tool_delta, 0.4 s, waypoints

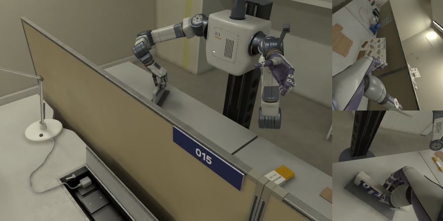R -30 777 1382, -7 100 5, 98 8 -21, 13, tips 16 34 126, 22 63 125, 3 61 123, -12 71 122, -28 73 109. L 345 429 829, -71 -2 -71, -68 -26 68, 96, tips 15 12 123, 21 -106 124, 4 -106 125, -13 -107 122, -28 -104 102. Base. Camera 1626, 1 57 82, 100 -1 0

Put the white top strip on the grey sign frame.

R501499487500500500522t499488498i499508500m501510501r500504500l500504500 L500500500 B500500500
